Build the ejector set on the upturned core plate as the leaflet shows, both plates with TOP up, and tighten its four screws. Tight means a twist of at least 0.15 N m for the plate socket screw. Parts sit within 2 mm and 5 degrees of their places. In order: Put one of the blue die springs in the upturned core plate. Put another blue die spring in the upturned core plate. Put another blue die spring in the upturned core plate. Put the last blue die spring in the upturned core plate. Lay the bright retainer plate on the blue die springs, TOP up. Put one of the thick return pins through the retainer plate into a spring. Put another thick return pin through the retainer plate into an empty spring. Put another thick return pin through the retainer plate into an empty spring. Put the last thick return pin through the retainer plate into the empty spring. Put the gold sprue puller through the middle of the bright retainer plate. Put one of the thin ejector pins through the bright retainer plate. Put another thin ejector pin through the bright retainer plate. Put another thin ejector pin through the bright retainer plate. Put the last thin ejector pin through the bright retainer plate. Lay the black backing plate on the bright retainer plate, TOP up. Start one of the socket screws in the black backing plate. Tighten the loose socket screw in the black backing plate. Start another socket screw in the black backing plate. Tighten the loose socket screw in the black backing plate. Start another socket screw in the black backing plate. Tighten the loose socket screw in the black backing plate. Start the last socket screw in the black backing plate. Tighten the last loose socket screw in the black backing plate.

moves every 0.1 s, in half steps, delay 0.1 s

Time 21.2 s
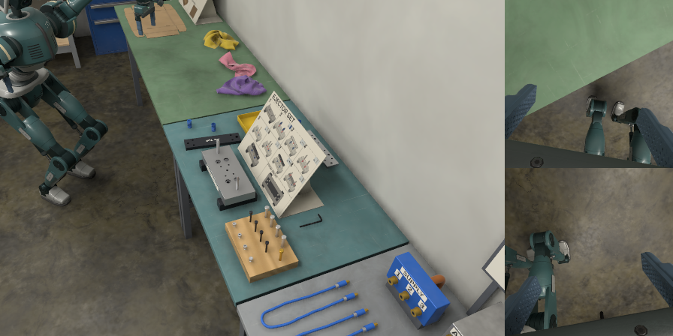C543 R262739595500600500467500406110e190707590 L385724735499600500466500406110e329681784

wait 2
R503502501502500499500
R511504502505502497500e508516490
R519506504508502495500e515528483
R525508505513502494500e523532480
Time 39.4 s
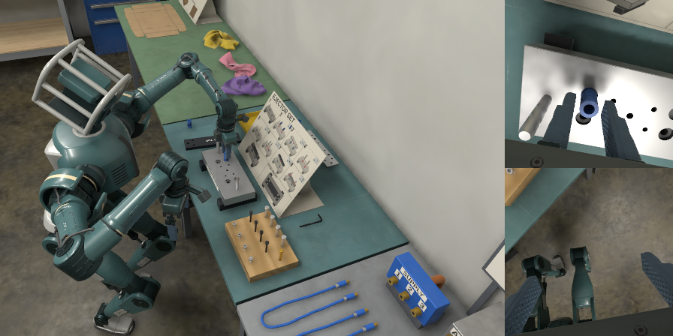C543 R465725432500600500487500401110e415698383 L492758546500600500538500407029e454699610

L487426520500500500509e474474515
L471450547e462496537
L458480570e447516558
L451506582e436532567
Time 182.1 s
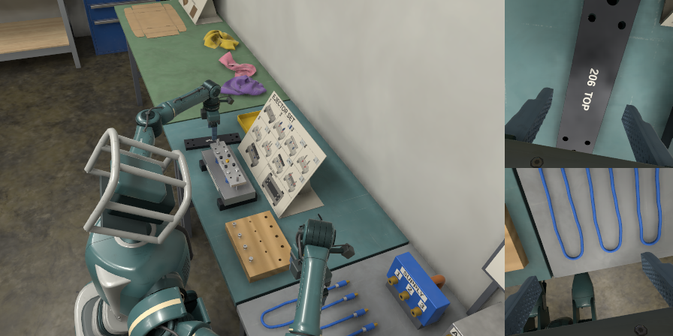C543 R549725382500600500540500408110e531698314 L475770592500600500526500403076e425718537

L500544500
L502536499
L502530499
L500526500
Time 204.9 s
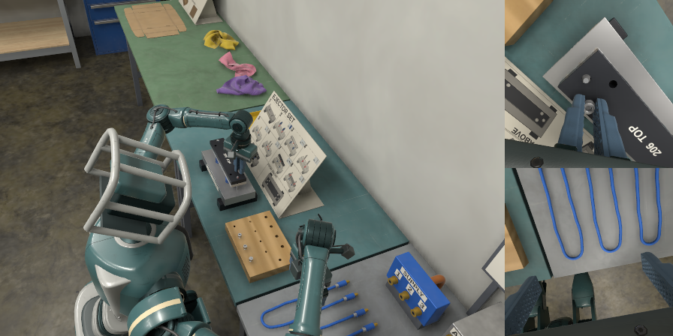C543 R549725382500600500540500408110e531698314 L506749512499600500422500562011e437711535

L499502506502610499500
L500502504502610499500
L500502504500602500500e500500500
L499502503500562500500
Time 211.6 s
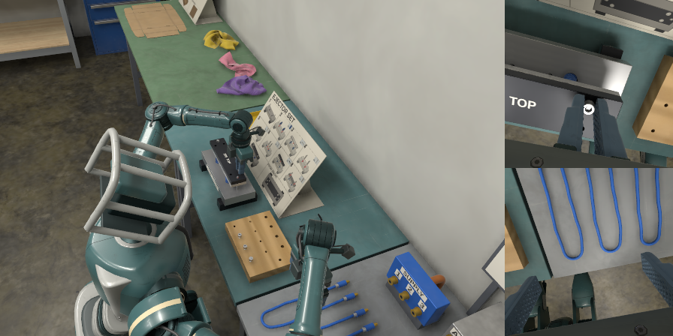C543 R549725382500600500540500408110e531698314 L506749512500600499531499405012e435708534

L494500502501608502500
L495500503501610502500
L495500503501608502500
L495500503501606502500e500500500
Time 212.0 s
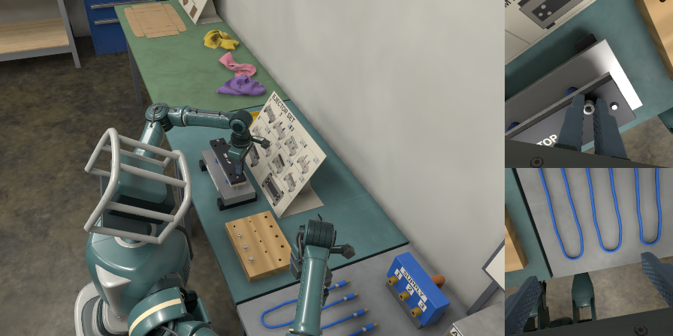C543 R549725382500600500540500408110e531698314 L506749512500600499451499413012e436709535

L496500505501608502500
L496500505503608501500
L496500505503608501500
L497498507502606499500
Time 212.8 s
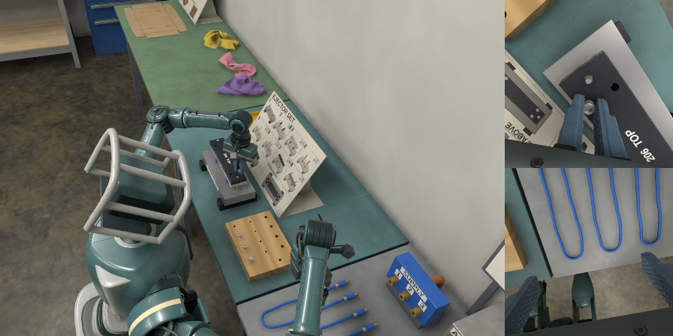C543 R549725382500600500540500408110e531698314 L505749512499600499416500555012e436712535

L500498504502606499500
L500498504502608499500
L500498504500600500500
L502498503500562500500
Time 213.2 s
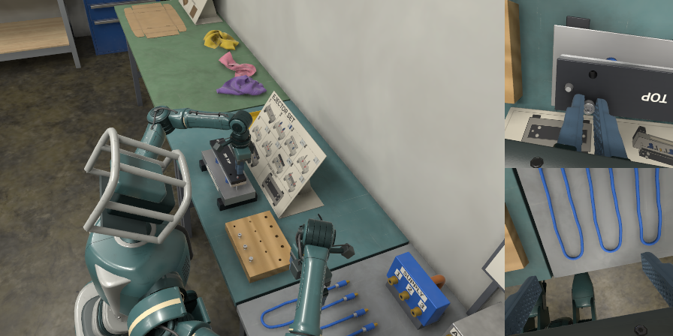C543 R549725382500600500540500408110e531698314 L505750512499600500482500598012e437713535

L501498502502522499500
hold
hold
L501498502499498498510
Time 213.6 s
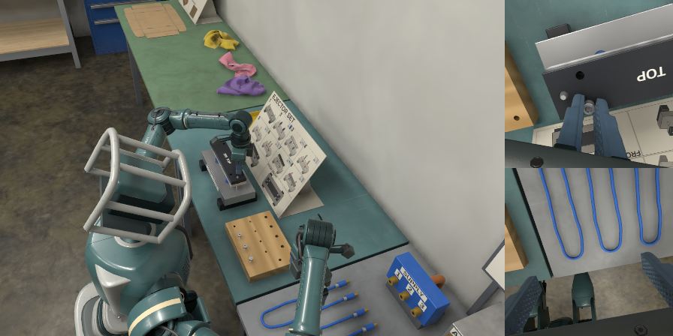C543 R549725382500600500540500408110e531698314 L505750512499600500510500599012e437713535

L501498502499500498508
L501500502500500500500
L500500500
L500500500500492500500e499490498
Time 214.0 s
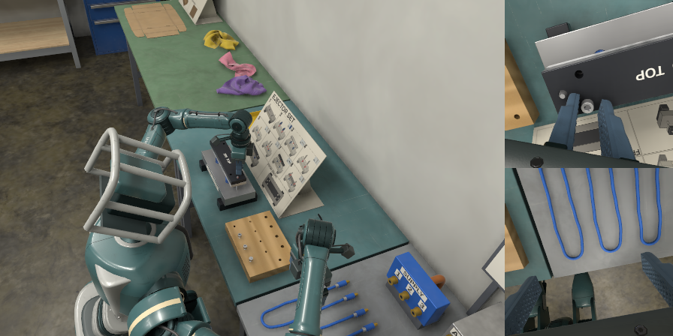C543 R549725382500600500540500408110e531698314 L505749513500600500510501599022e437714535

L500500500500454500500
L500500500500414500500
L500502500501396502500
L500500500501392502500
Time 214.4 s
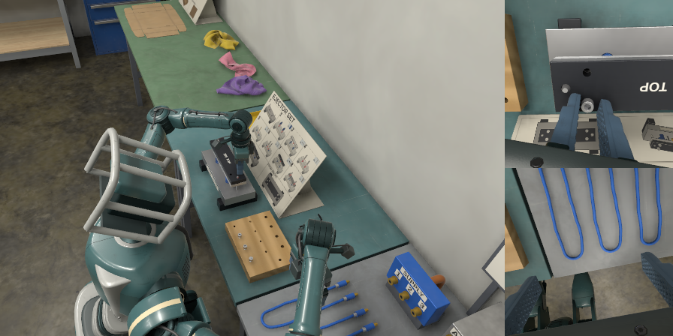C543 R549725382500600500540500408110e531698314 L506749512500600500477500597020e437712535

L500500500500392500500e497492499
L500500500500390500500
L498500501500392500500
L500500500500392500500e499492498
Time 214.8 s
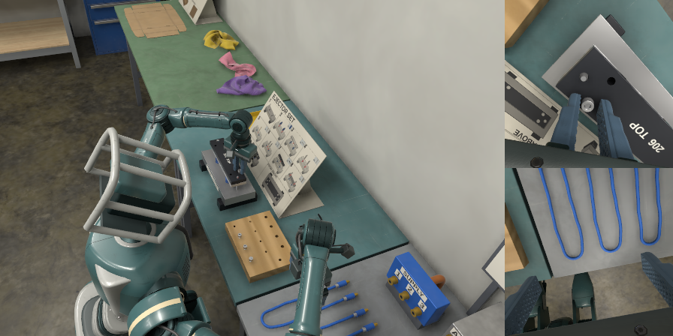C543 R549725382500600500540500408110e531698314 L505749512499600500413499549020e436711535

L500500500500392500500
L499500498500392500500
L500500500501392502500
L500500500501392502500e499490498
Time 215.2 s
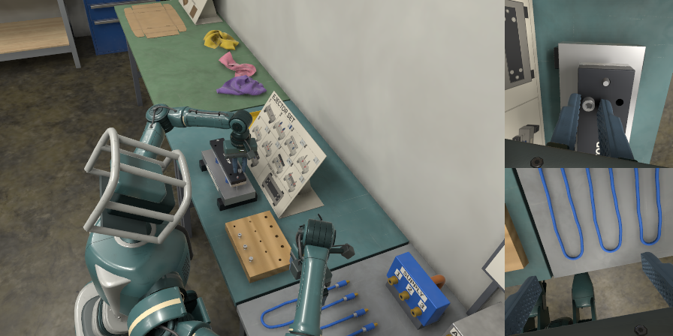C543 R549725382500600500540500408110e531698314 L505749512499600500404499471020e436711535

L500500500500392500500
L500498500500392500500
L500500500500392500500
L500500500500390500500e499492498
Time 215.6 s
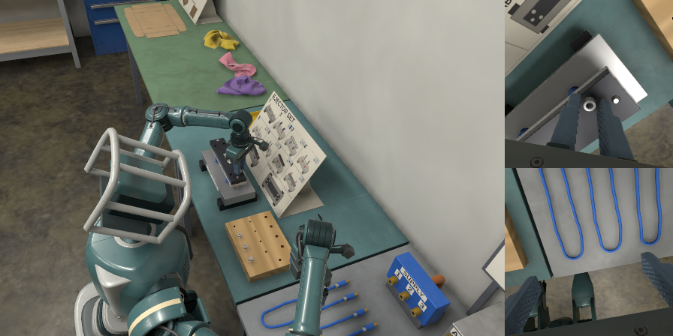C543 R549725382500600500540500408110e531698314 L505749512499600500456499410020e436709535

L500500500500390500500
L500500500500392500500
L500500500500392500500e499492498
L500500500500392500500
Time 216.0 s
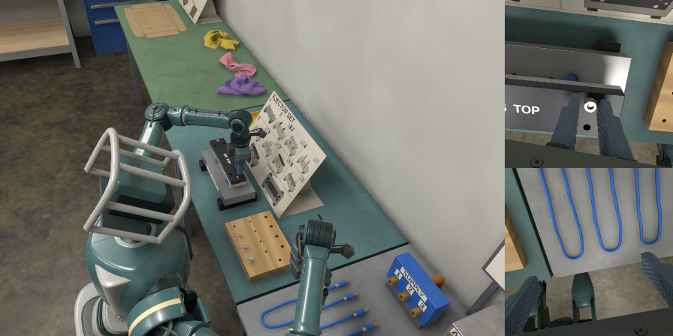C543 R549725382500600500540500408110e531698314 L505749512499600500545500411020e435708534

L500500500500392500500
L500500500500392500500
L500500500500392500500e496490498
L500500500500392500500
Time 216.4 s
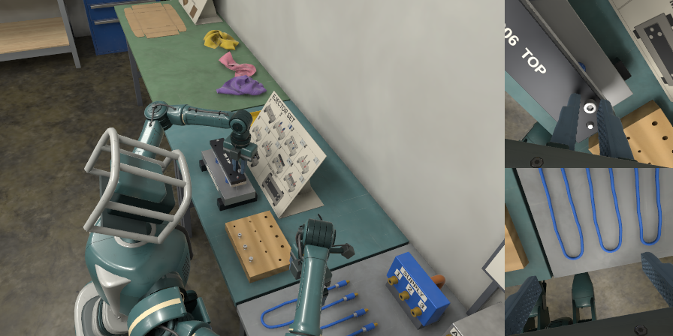C543 R549725382500600500540500408110e531698314 L505749512499600500593501462020e435707534

L500500500500392500500
L500500500500390500500
L500500500500392500500e494490499
L500500500500400500500
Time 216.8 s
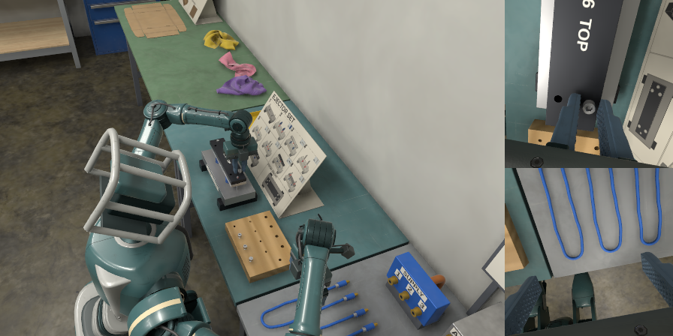C543 R549725382500600500540500408110e531698314 L505749512499600499591501542020e435706534

L500500500500438500500
L500500500500478500500
hold
hold
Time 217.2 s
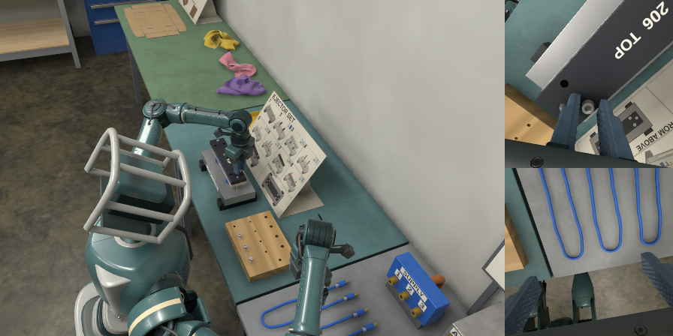C543 R549725382500600500540500408110e531698314 L505749512500600499561501580020e434704534

L500500500500500500480
hold
hold
hold
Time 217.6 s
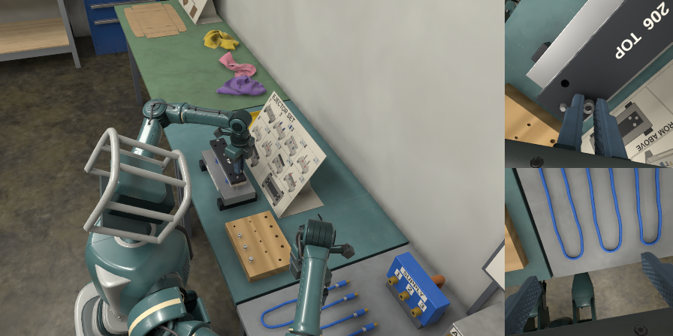C543 R549725382500600500540500408110e531698314 L505749512500600499561501580011e434704534

hold
hold
L500502500500524500500
L500502500500568500500
L500502500500598500500
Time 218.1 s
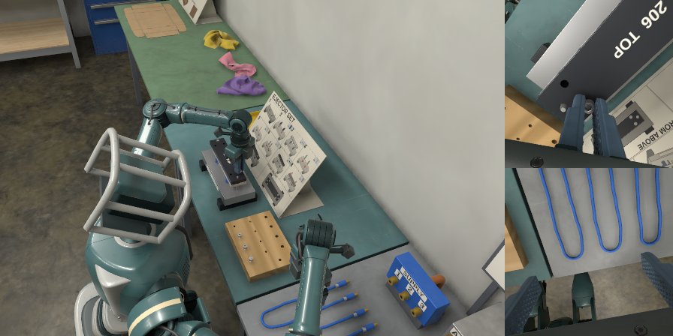C543 R549725382500600500540500408110e531698314 L505749512500600499566501575010e434705534

L500502500500608500500e500502500
L500502500500610500500
L499502498500608500500
L497502499500608500500
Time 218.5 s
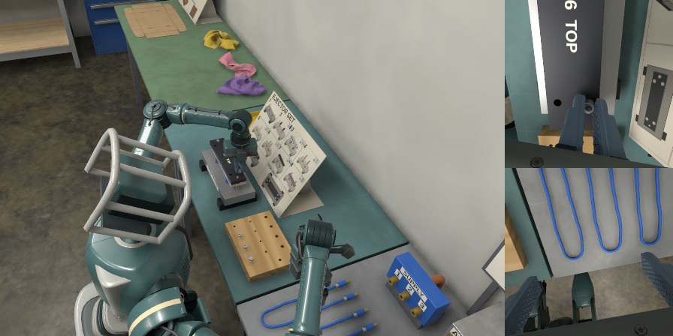C543 R549725382500600500540500408110e531698314 L506749513500600500600500507010e435706534

L497502499500608500500e498502501
L497502499501610502500
L497500499501610502500
L496500500499608503500
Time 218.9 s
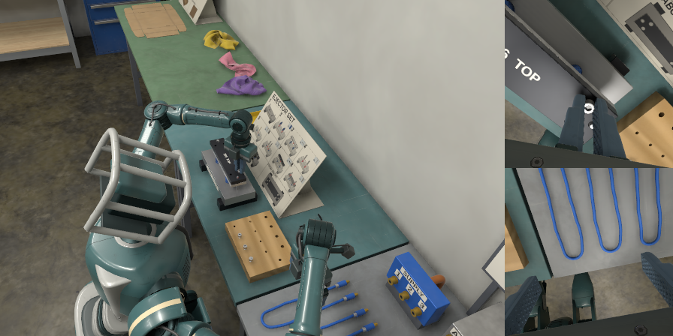C543 R549725382500600500540500408110e531698314 L506749512500600500574500432010e435707534

L496500500498608501500e498504501
L496500500500608500500
L494500502501606502500
L494500502501608502500
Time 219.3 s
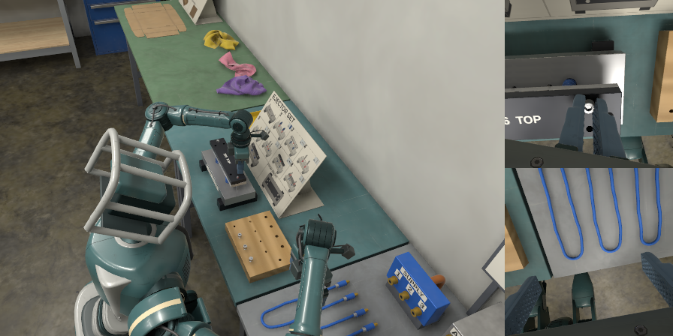C543 R549725382500600500540500408110e531698314 L506749512500600499501499400010e436708534

L495500503501608502500e498502501
L495500503501608502500
L495500503501608502500
L496500505503606501500
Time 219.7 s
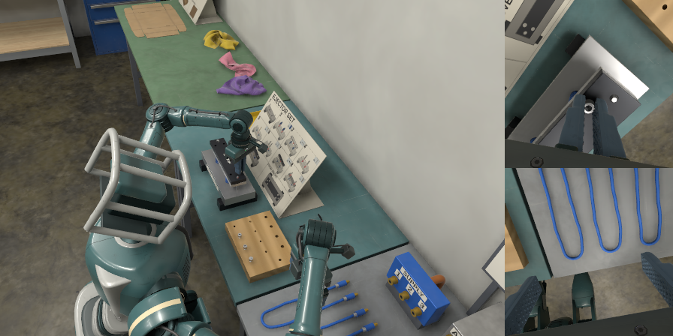C543 R549725382500600500540500408110e531698314 L506749512500600499427499432010e436710535

L496500505503608501500e498502501
L496500505501610502500
L497500507500610500500
L499500506502608499500e498506501
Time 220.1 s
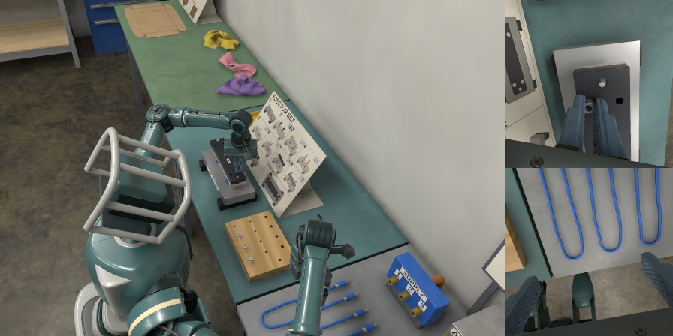C543 R549725382500600500540500408110e531698314 L506749512499600499400499506010e436711535

L499500506502608499500
L499500506502608499500
L500500504502606499500e500500500
L500500504502608499500
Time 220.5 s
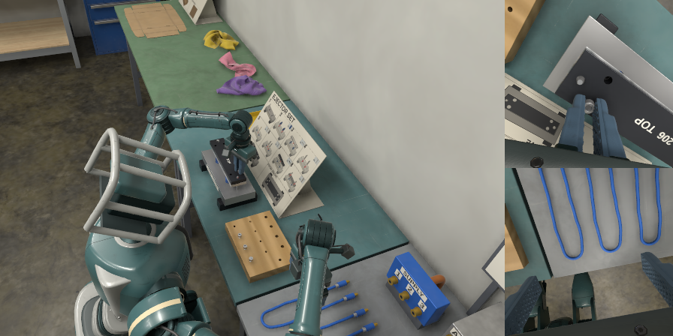C543 R549725382500600500540500408110e531698314 L505749512499600500436500577010e437712535

L500500504500608500500
L500500504500584500500
L501500502502540499500
L501500502
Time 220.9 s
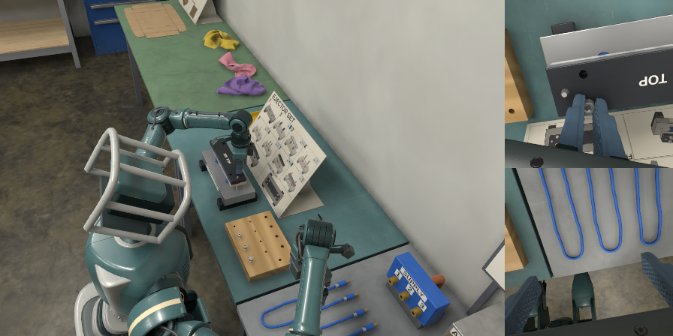C543 R549725382500600500540500408110e531698314 L505749512499600500506500600010e437713535

hold
L501500502500500500500
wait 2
L501500502500500500510
hold
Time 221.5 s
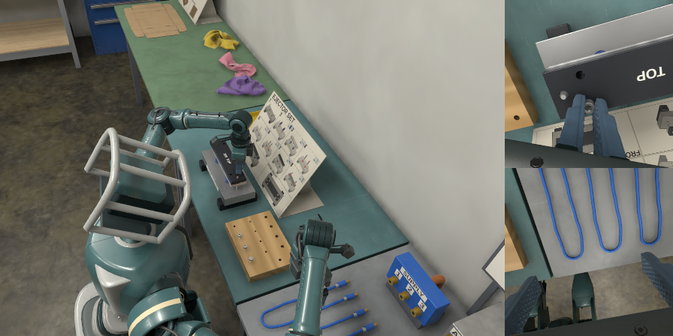C543 R549725382500600500540500408110e531698314 L505749512499600500510500599016e437713535

hold
hold
L500500500500476500500
L500500500500432500500e493490500
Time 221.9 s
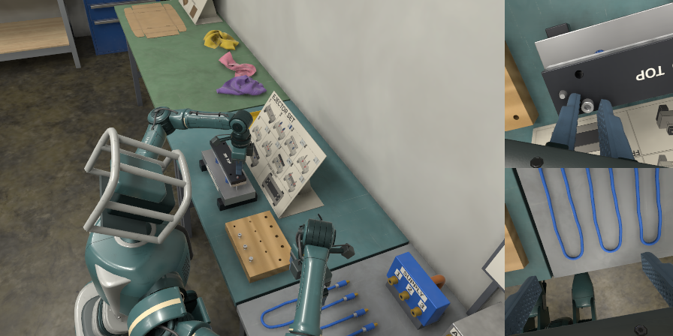C543 R549725382500600500540500408110e531698314 L505749512499600500508500600020e437713535

L500500500500402500500
L500498500502392499500
L500500500500392500500
L500500500500392500500
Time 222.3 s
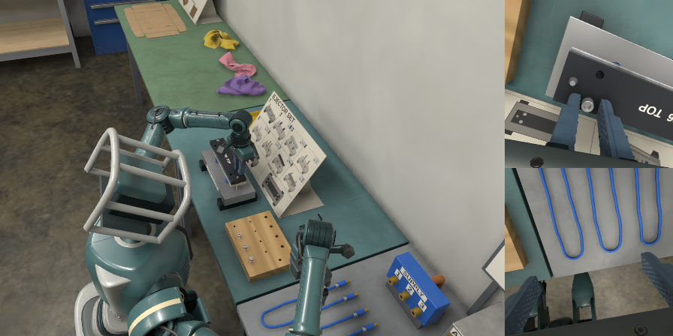C543 R549725382500600500540500408110e531698314 L505749512499600500432500574020e437712535

L500500500500392500500e497492499
L500500500500392500500
L500500500500390500500
L500500500500390500500e499492498
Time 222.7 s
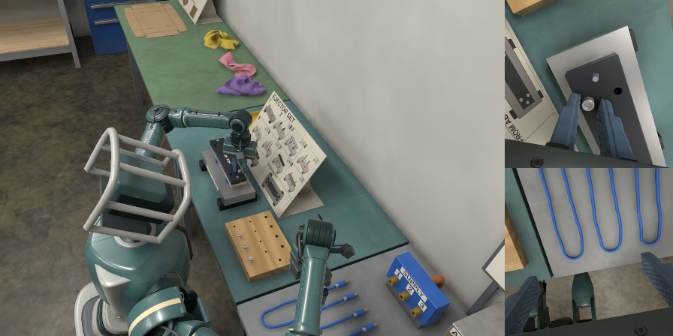C543 R549725382500600500540500408110e531698314 L505749512499600500401499511020e436711535

L500500500500392500500
L500500500500392500500
L500500500500392500500
L500500500500392500500e499490498
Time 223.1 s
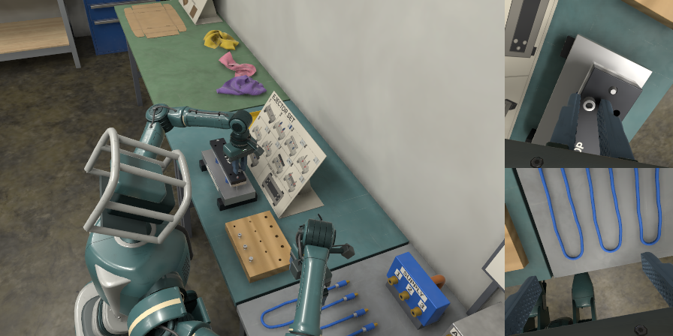C543 R549725382500600500540500408110e531698314 L505749512500600500424500435020e436710535

L500500500500392500500
L500500500500392500500
L500500500498390501500
L500500500498392501500e499492498
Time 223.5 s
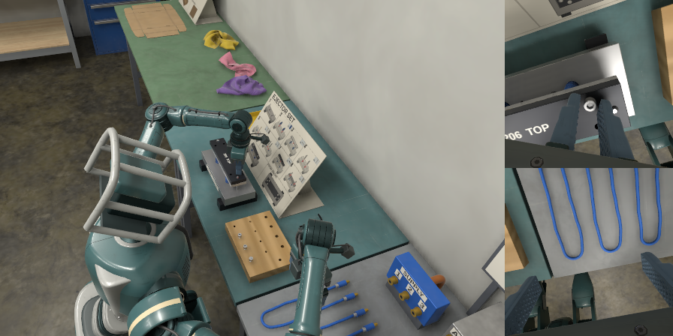C543 R549725382500600500540500408110e531698314 L505749512499600500496500400020e436709535

L500500500500394500500
L500500500500392500500
L500500500500392500500e499494498
L500500500500392500500
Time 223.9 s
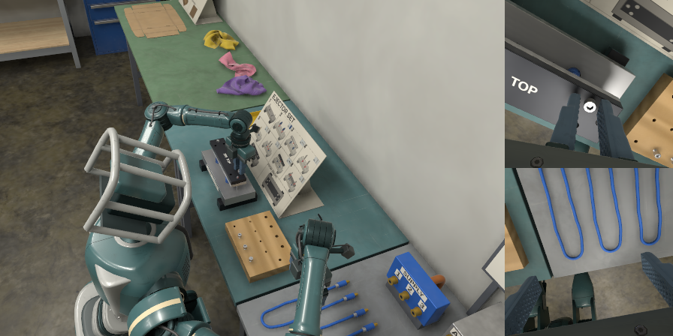C543 R549725382500600500540500408110e531698314 L505749512499600500577500436020e435707534

L500498500500392500500
L500500500500392500500e494490499
L500500500500392500500
L500500500500392500500
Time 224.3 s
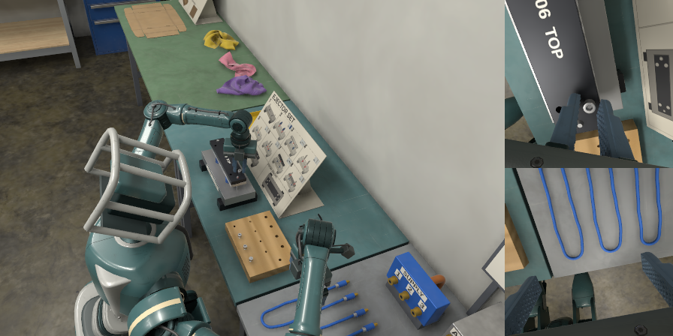C543 R549725382500600500540500408110e531698314 L505749512500600500600500502020e435706534

L500500500500392500500
L500500500500392500500e496490498
L500500500500416500500
L500500500500458500500
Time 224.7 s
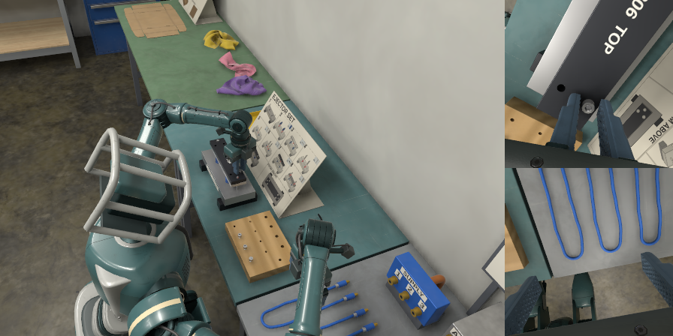C543 R549725382500600500540500408110e531698314 L505749512500600500564501576020e434704534

hold
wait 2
L500500500500500500480
hold
hold
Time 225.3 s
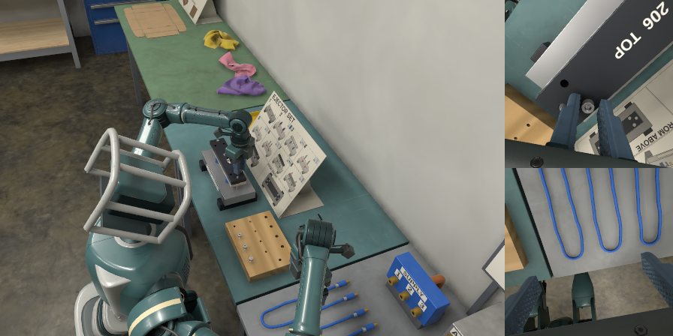C543 R549725382500600500540500408110e531698314 L505749512499600500561501580020e434704534

hold
hold
hold
L500500500500526500500
L500500500500568500500
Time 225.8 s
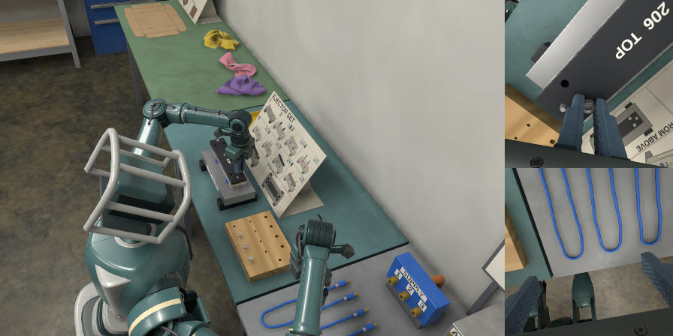C543 R549725382500600500540500408110e531698314 L505749512499600500561501580012e434704534

L500500500500598500500
L500500500500608500500e498502501
L500500500500608500500
L499500498500608500500
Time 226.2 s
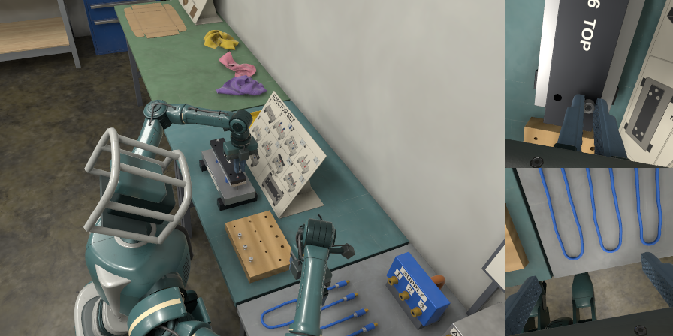C543 R549725382500600500540500408110e531698314 L506749512499600500596501527012e435706534

L497498499500608500500
L497498499500608500500e498504501
L497498499500608500500
L497498499500608500500
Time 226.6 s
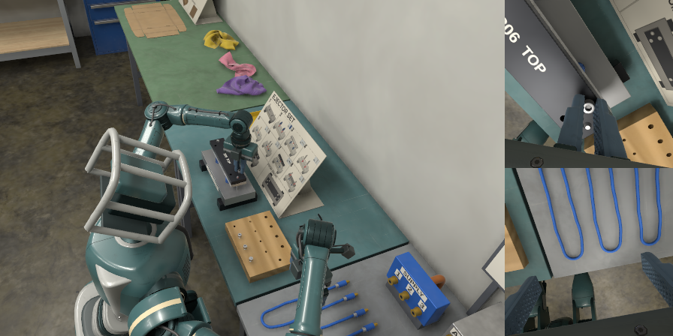C543 R549725382500600500540500408110e531698314 L506749512500600500586500448012e435707534

L496498500498608501500
L496498500501608502500e498502501
L496498500501608502500
L496498500501608502500
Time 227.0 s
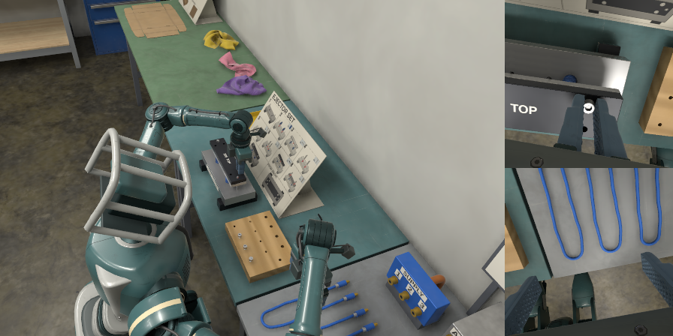C543 R549725382500600500540500408110e531698314 L506749512500600500521500402012e436708534

L495498503501610502500e500502500
L495498503501608502500
L495498503501606502500
L495498503501608502500
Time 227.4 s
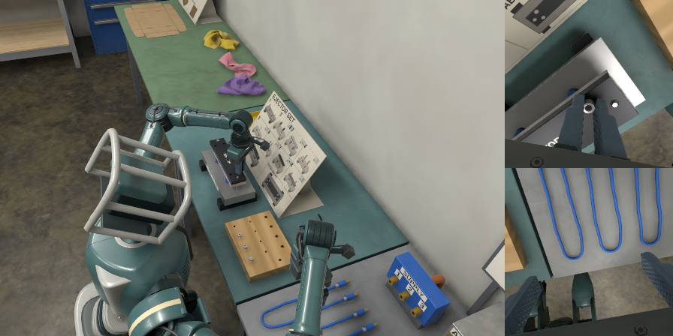C543 R549725382500600500540500408110e531698314 L506750512500600499443499418012e436709535

L496498505501608502500e498500501
L496498505500608500500
L496498505502608499500
L497498507503606501500
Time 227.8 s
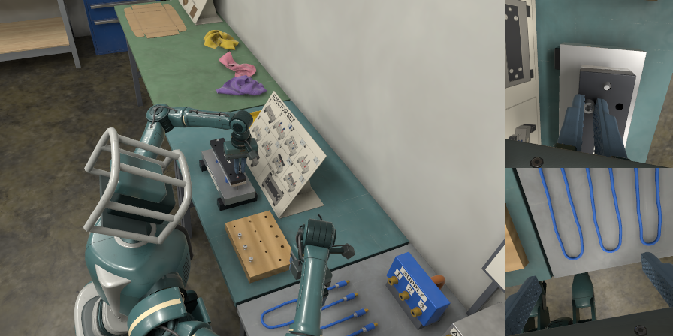C543 R549725382500600500540500408110e531698314 L506750512499600499400499496012e436711535

L499498506503608501500e500502500
L499498506502608499500
L499498506502608499500
L500498504502608499500e498502501
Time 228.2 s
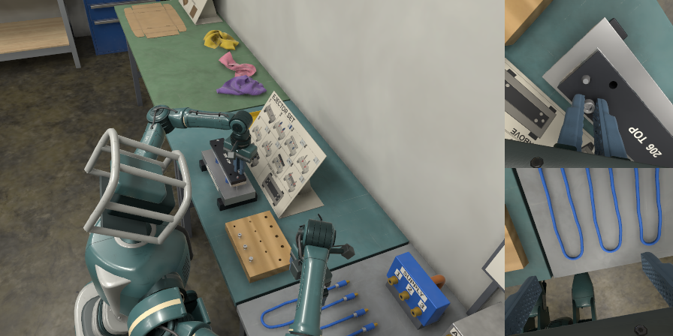C543 R549725382500600500540500408110e531698314 L505750512499600500422500562012e437712535

L500498504500608500500
L500498504500608500500
L500498504502584499500
L501498502501540497500
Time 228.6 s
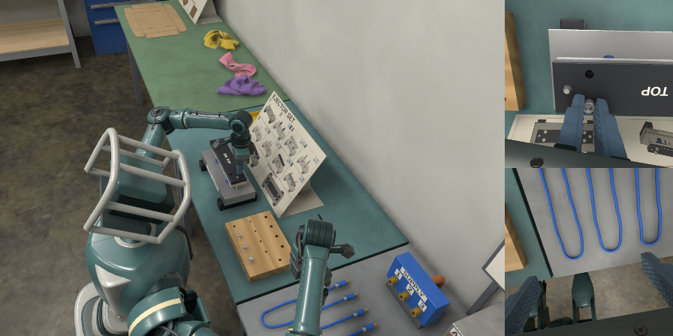C543 R549725382500600500540500408110e531698314 L505750512499600500500500600012e437713535

hold
L501498502
hold
L501498502500500500510
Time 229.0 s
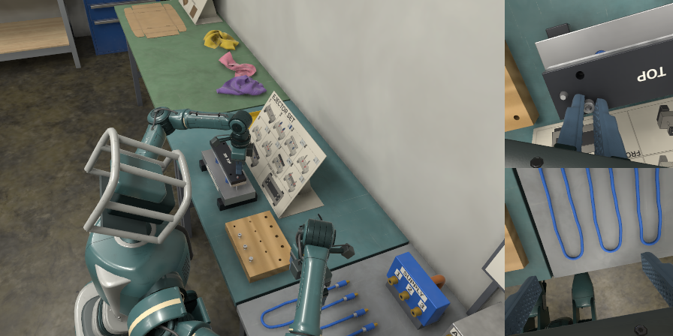C543 R549725382500600500540500408110e531698314 L505750512499600500510500599012e437714535

L501498502500500500508
hold
hold
L500500500500474500500e497492499
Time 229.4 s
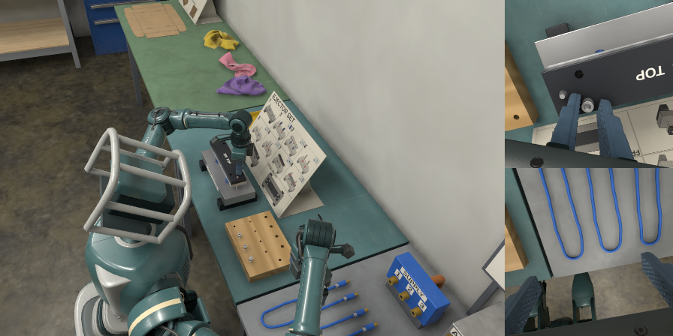C543 R549725382500600500540500408110e531698314 L505749512499600500510500599020e437713535

L500500500500432500500
L500500500500402500500
L500500500500394500500
L500500500500392500500e497494499
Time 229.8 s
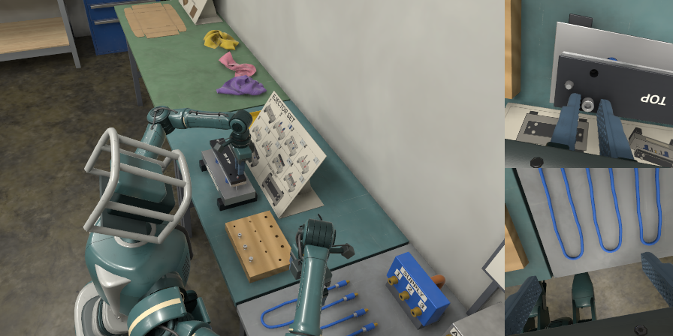C543 R549725382500600500540500408110e531698314 L505749512499600500458500591020e437713535

L500500500500392500500
L500500500500392500500
L500500500500392500500e499492498
L500500500501392502500
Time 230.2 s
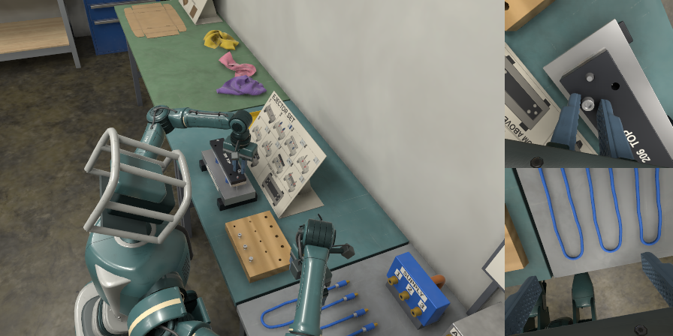C543 R549725382500600500540500408110e531698314 L505749512500600500405500531020e436712535

L500498500501392502500
L500500500500390500500e497492499
L500500500500392500500
L498500501500392500500
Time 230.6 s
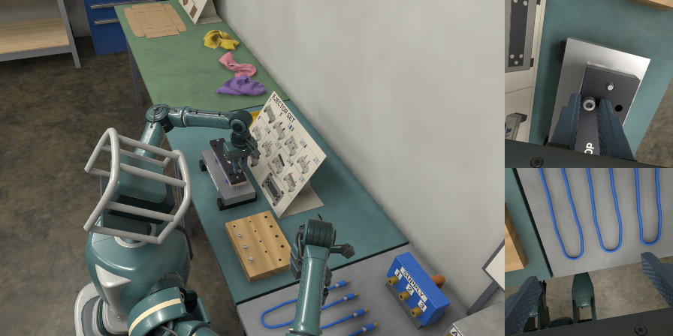C543 R549725382500600500540500408110e531698314 L505749512499600500413499451020e436710535

L500502500500392500500
L500500500500392500500e499492498
L500500500500392500500
L500498500500392500500
